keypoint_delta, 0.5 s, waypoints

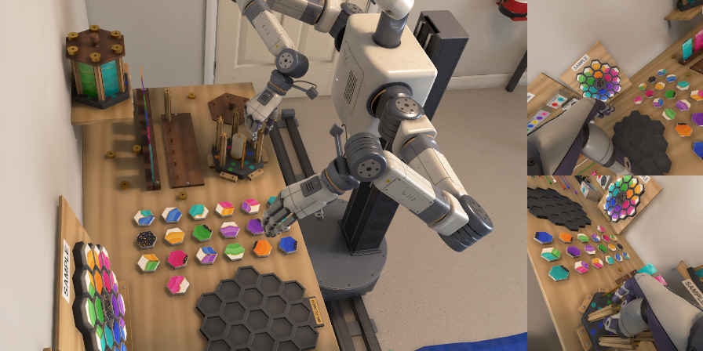R 106 1062 1118, 0 100 0, -73 0 -68, 16, tips 16 25 125, 16 69 126, 7 43 74, -10 41 65, -22 40 59. L 160 889 685, 0 100 0, 98 0 21, 96, tips 15 12 123, 21 -106 124, 4 -106 125, -13 -107 122, -28 -104 102. Base. Camera 1197, 8 74 67, 99 -11 0

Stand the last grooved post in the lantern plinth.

R484459509t500500500i500500500m500500500r500499501l500500500 B500500500
